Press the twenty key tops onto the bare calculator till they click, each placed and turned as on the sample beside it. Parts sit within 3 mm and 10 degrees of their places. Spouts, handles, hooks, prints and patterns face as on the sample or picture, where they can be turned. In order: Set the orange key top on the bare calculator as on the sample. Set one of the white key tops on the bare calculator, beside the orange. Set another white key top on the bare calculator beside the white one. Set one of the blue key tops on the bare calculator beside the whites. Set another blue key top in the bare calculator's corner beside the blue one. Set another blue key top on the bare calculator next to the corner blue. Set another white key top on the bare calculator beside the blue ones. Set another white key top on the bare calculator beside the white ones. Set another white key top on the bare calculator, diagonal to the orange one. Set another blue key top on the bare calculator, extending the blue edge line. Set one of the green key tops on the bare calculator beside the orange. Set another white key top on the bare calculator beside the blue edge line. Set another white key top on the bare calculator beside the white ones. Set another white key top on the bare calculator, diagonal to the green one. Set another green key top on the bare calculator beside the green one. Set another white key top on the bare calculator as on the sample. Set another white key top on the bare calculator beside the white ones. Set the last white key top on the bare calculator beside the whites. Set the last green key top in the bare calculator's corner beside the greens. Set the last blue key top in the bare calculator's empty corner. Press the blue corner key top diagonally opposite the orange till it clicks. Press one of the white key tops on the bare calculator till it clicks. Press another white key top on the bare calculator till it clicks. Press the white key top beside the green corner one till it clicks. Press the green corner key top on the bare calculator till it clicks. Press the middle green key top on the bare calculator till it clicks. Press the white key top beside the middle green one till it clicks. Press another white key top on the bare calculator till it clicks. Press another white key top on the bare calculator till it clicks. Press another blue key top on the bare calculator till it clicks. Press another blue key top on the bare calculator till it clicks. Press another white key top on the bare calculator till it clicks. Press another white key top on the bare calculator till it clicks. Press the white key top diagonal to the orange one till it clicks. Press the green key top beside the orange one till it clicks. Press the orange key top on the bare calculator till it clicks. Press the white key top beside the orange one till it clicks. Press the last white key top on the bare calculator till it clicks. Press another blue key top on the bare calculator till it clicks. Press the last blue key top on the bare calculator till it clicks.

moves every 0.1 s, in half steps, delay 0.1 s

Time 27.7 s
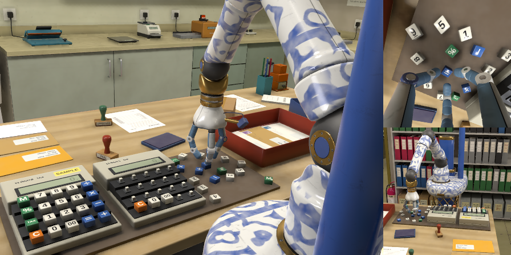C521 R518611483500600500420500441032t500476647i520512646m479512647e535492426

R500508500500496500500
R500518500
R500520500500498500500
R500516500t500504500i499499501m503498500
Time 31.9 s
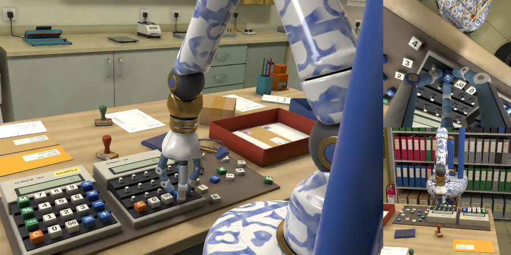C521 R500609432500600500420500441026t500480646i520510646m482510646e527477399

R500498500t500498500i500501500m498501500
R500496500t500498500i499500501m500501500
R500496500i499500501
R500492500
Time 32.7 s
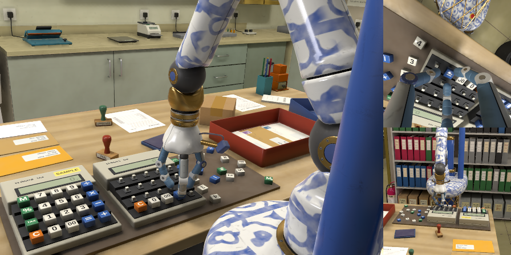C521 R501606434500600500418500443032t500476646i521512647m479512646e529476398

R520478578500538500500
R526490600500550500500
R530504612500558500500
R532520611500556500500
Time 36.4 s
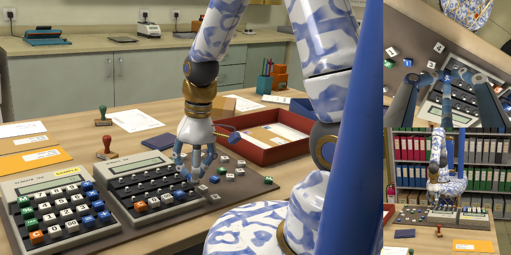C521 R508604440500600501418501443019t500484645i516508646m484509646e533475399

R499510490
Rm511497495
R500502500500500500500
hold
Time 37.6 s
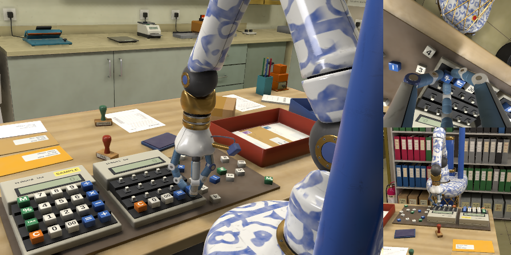C521 R507609436500600499418499442020t500483645i516508646m483509646e531477401

hold
hold
Rt500501499
Rt500497499i502501499m498501499
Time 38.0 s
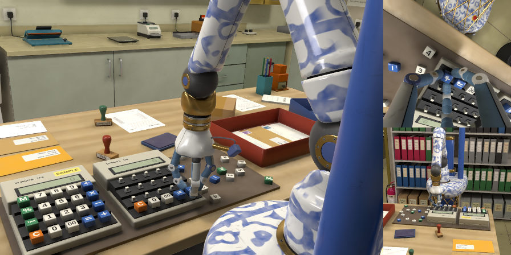C521 R507609436499600500418499442021t500483645i517509647m483509646e531477402

R500500500t500496499
R500498500i503501499
Rt500499500i501501500m499501500
R500496500t500499502i502502501m499501501
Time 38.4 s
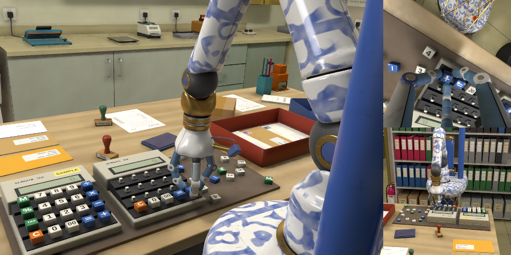C521 R507610436500600499418499442025t500480644i518509646m481510645e531477402

Rt500498502m499501501
R501490501500502500500m499501501
R501478501500504500500t500498500
R504474510500516500500t500498500
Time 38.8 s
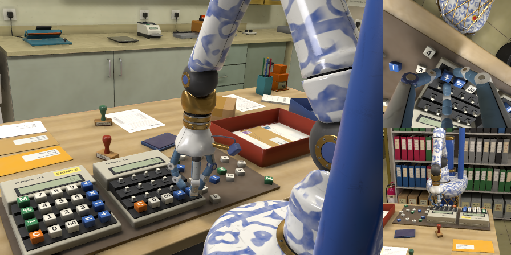C521 R507608436500600499418499443030t500478646i520511646m480511646e532476401

R512480524500534500500
R520488539499556499500
R529496550499576499500
R533500560500588500500
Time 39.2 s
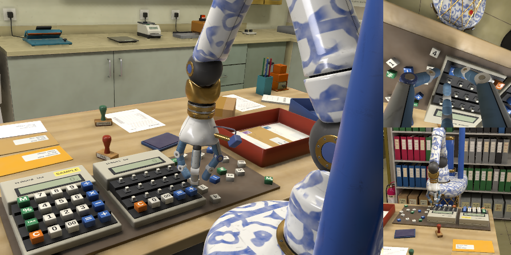C521 R510604441500600499406500466031t500476646i520511646m480512646e533475399

R535500566501596499500
R535500566501596499500e480518519
R533500560500590500500e478518521
R527506549500574500500
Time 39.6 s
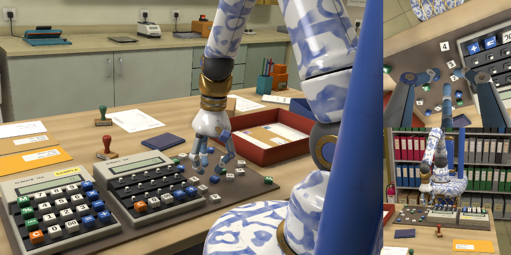C521 R518604455500600500406500535031t500476646i520511646m480512646e531479404

R520518536501554499500
R512528521501532499500
R504532510500514500500
R503526503
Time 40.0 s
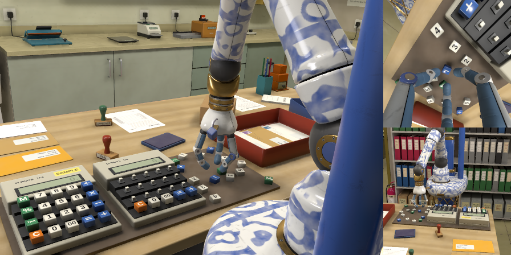C521 R523607463500600500430501571031t500476646i520511646m480512646e527483410

R500512500
hold
hold
hold
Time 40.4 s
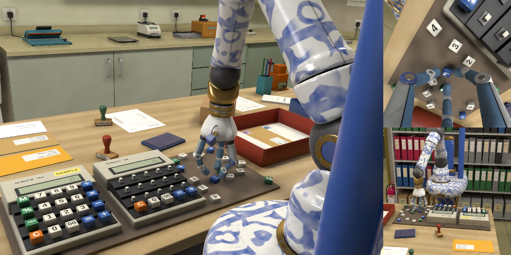C521 R523611463500600499431500572031t500476646i520511646m480512646e526485412

R500510500
R500520500
R499520501
R500516500t500502500i498499500m502499500
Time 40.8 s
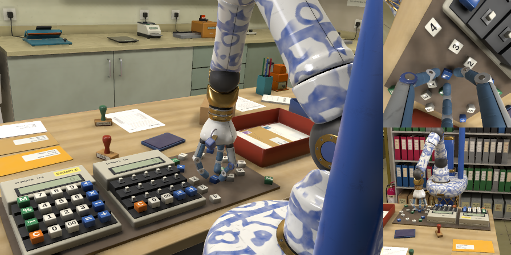C521 R523614463500600499431501572031t500476646i520511646m480512646e526486414

R500514500501498501500t500504500i496498500m504498500
R500510500i496498500m504498500
Rt500504500i496498500m504498500
Rt500504500i496498500m504498500
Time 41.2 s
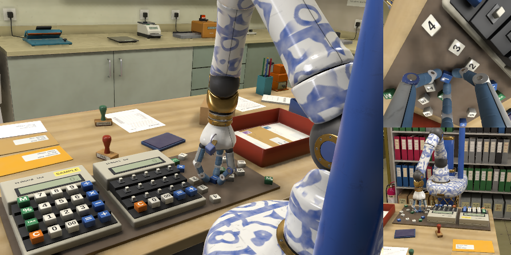C521 R522616463500600500430500571024t500480646i517510647m483510647e526488415

Rt500500501i499500499m501499499
Rt500502499i495497497m505497497
R499500499t500506497i490495495m509495495
R494492494500490500500t500508496i489494495m511494495
R486482486501474499500m511495495
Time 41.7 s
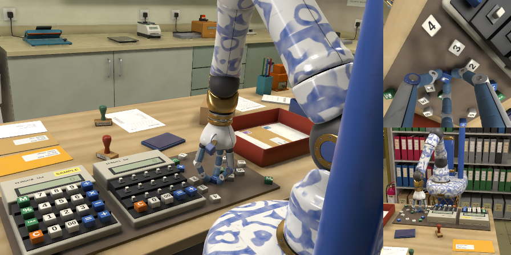C521 R522616463500600500430500571021t500481646i516509646m484509646e526488415

R475468471501450499500
R463458461500428500500t500506497
R454454452500414500500
R449456447499404499500i489496495m511496495
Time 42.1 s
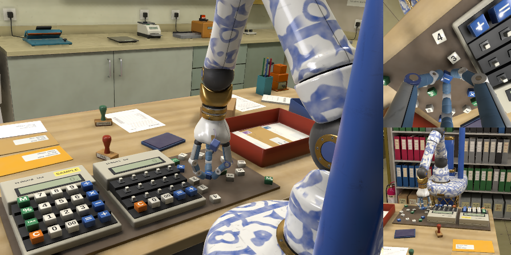C521 R517610458500600501409500542019t500483645i516507646m484508646e528482409

R449468447499404499500
R454480452500412500500
R464490462500432500500
R475498474499454501500e496498490
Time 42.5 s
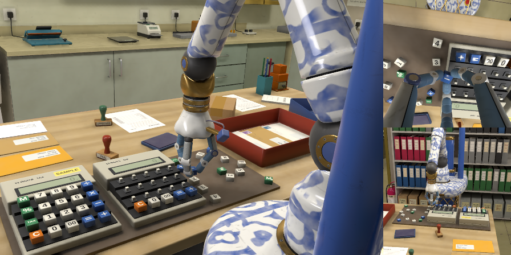C521 R506603447500600501404500472019t500484645i516507646m484508646e531477401

R486506486499476501500t500504498i488497495e493504498
R496510496
hold
R500502500500500500500
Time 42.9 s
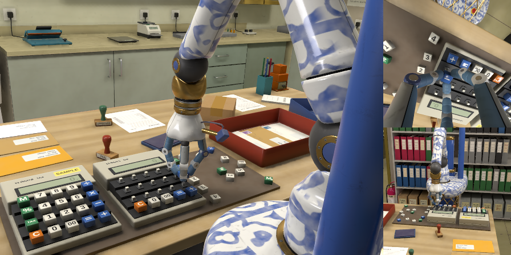C521 R502603443500600500412500452019t500484645i516508646m484508646e530477401

hold
Ri488497495m512497495
R501500501
R503506500500496500500
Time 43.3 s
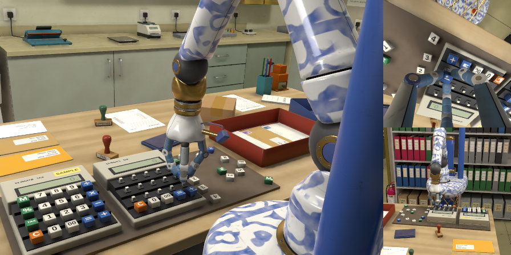C521 R502604443500600500412500452019t500484645i516508646m484508646e530477401

R503512497500490500500
R501514499
R501512499t500503499i490498496m509497496
R501510499t500501500i497499499m503499499
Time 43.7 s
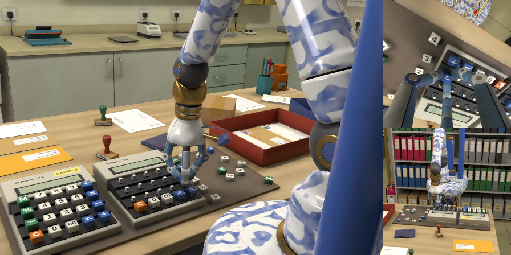C521 R503606443500600500415500448019t500484645i516508646m484509646e529478402

R500506500t500499500i500499500m501500500
R500504500t500500499i499500500m501500500
Rt500501500i499500500
Rt500501500
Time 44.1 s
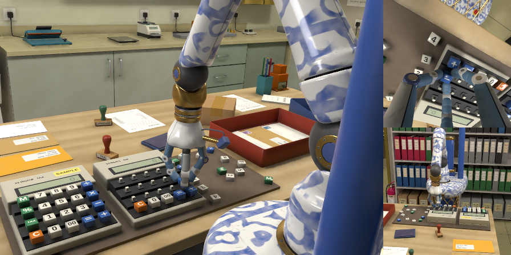C521 R503607443500600500415500448021t500482645i516508646m483509647e529478403

hold
hold
Rt500499500i502501500m500501499
R500498500t500497500i504502500m499502499
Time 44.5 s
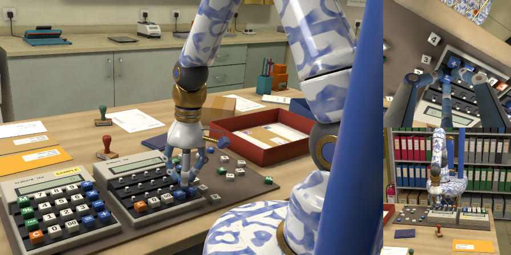C521 R503608443500600500415500448021t500483645i516509646m482509647e529479403

Rt500496500
Rt500499499i504502500
Rm499500500
R503498500t500501500i503501500
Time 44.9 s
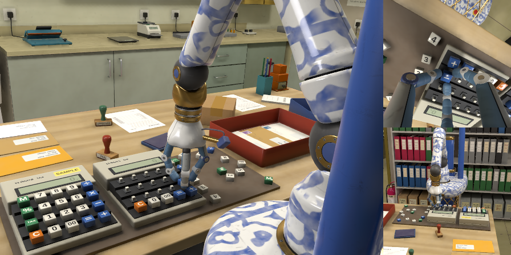C521 R503607443500600500415500448026t500480645i518510645m481511646e529478403

R504490501
R508482506499498501500
R526482519496494504500t500499501i501501501m499501501
R546490531494490508500t500497501i500501501
